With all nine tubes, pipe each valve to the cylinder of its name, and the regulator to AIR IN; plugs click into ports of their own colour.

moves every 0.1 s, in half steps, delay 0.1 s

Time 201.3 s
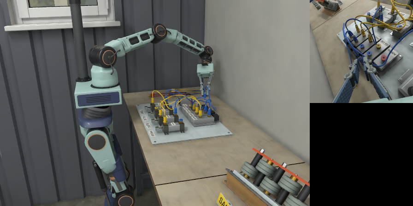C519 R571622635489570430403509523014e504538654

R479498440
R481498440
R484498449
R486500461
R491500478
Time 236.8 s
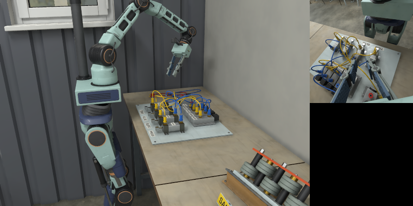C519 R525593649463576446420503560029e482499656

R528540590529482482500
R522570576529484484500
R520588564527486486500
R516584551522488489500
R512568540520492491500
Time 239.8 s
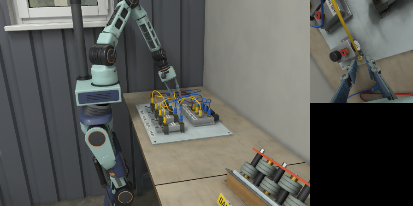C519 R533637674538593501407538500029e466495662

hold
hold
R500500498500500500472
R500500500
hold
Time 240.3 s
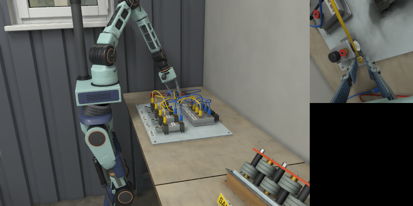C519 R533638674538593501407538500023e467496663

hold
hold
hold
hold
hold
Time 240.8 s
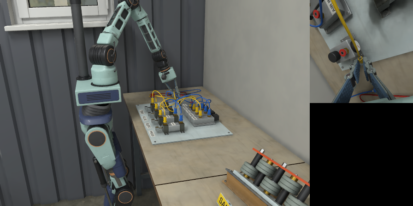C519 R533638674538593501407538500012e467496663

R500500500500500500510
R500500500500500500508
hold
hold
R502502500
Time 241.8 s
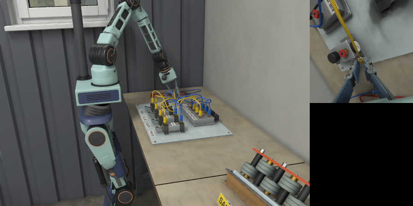C519 R533639674538593501407538500013e467497664

hold
hold
hold
hold
R502476500498500502500
R503446496495500503500
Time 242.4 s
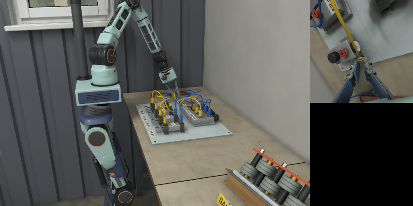C519 R534639674538593501407538500012e467497664

R504414488489502506500
R507394479482504509500
R511382469476506512500
R517380458471506514500
R519396442469504515500
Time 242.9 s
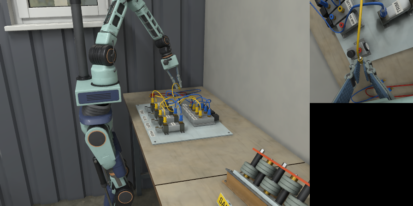C519 R535616670532594489405532498012e462485650

R524414425467502515500
R527432407465502515500
R531446396463502516500
R531470396463502516500
R528496403463500514500
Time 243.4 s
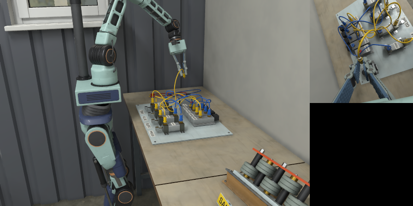C519 R542594649518590461402517493012e463482644

R522542425466498513500
R517584446468496511500
R515610458470496509500
R512612465474496508500
R506592477483496505500
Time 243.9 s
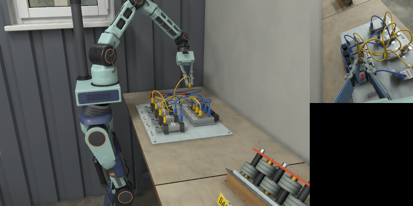C519 R548607630509575435401502489012e477498658

R504562490493498503500
R500530498
R500510498500500500500
hold
hold
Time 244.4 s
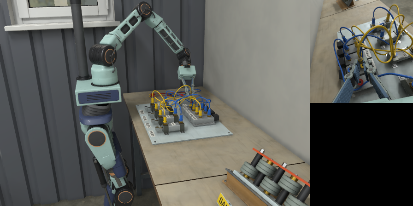C519 R549622626507570429401498487012e484510665

R500510502
R499520504
R499522504
R500518502
R500516500
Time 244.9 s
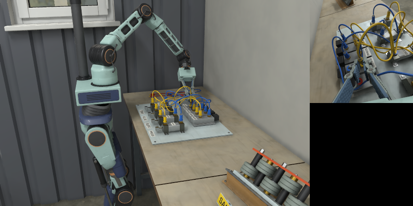C519 R549625627507570429401498488012e485513666

R500516500
R500518500
R500522502502500500500
R500528502506500501500
R500530502508500501500
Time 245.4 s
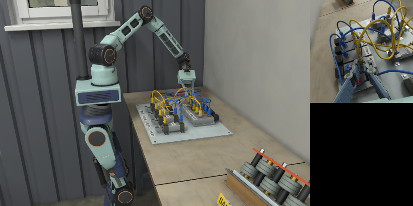C519 R549629627508569428401498488012e486516667

R499538504510498502500
R499542504
R499536504
R499534504
R499522504506500501500
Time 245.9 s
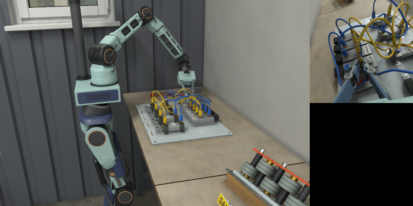C519 R549630626508570429401498487012e487516667

R499510504504500503500
R499502504502500502500
R499496504500500500500
R499494504
hold
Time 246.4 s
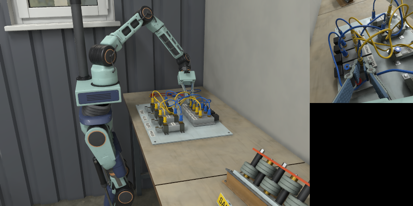C519 R549630626508570429401498487012e486516668

hold
R499496504500500500516
R499498504
hold
R500500502
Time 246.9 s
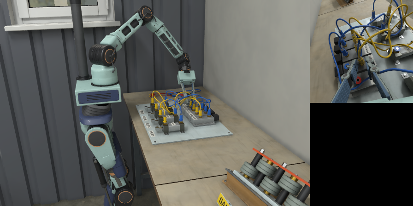C519 R549630627508570429401498487029e486516668

R499484518
R496464538500498500500
R493446556502496500500
R492436565
R493432568504496501500
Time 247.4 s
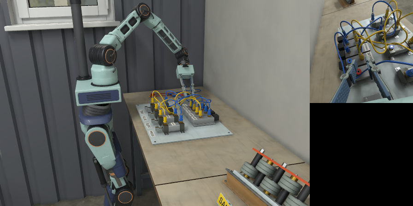C519 R548621636509571430401498485028e482512668

R494430566508492503500
R491430555515482504500
R492432547525470506500
R492448547533460511500
R493468554536454516500
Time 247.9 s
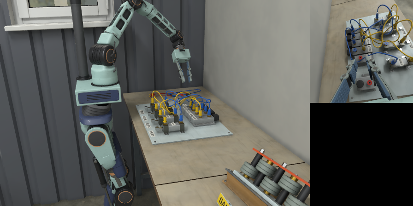C519 R545602652518581444405498468028e472497661

R494488562537450520500
R493498568537450522500
R493508570534450526500
R497516572533450532500
R498526575531448535500
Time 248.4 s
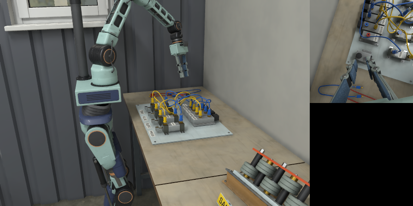C519 R543601669516597482431498428028e470484643

R498536575529448537500
R498540579524448540500
R500542579520448542500
R499544581515448543500
R500544579511450542500
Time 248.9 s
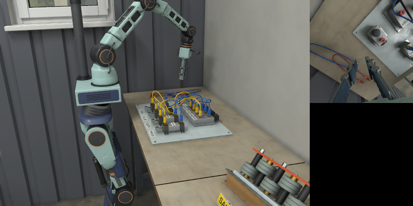C519 R543610690483599503474498404028e490497641

R497542568508458538500
R498540552503468529500
R495536544502472525500
R493540533501476518500
R493542521500484512500
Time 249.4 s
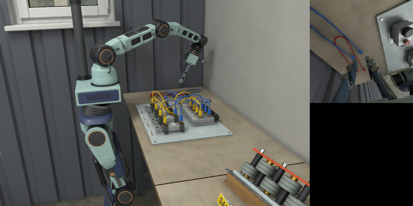C519 R542620706455589496508500400028e508532653

R494526509499492508500
hold
R500502500
hold
R500498502500498498500
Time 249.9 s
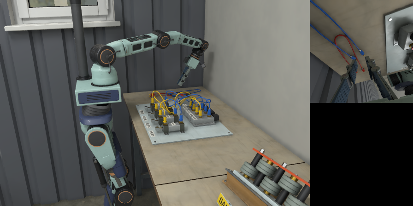C519 R541624707451587493514500401028e509548658

R494490501502490488500
R486480502503480480500
R476476500506470473500
R474484500509464469500
R478500499508472475500
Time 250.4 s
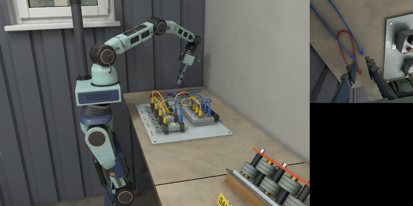C519 R538621708467594490530500405028e504529657

R484514497505482485500
R494516499503492494500
hold
hold
R492520497
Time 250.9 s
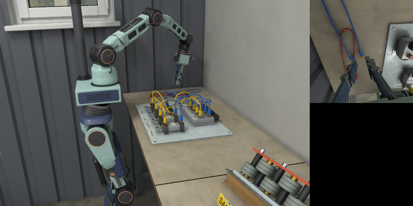C519 R535622708478597490542500409028e498517656

R487544494
R481562491
R481566491
R483560491
R487550494
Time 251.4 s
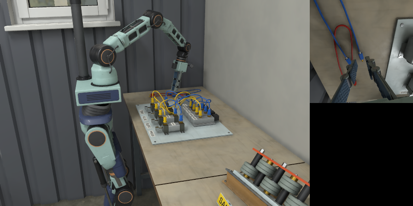C519 R531636706477597490541500409028e499520657

R492534497
R496524499
R498514500
hold
hold
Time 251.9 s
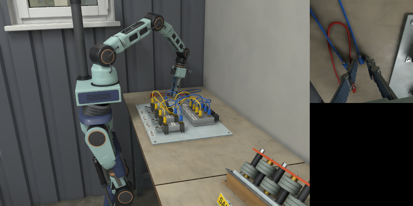C519 R530643705477597490541500409028e500524658

R500498500498500500472
hold
hold
hold
hold
